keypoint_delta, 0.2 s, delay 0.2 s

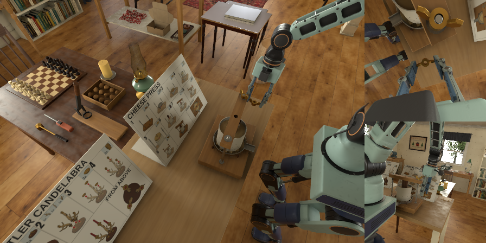R 296 669 603, -9 99 -10, -82 -1 57, 50. Base. Camera 833, -3 80 59, 100 3 0

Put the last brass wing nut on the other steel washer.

R494406493492499503508500492 B500500500
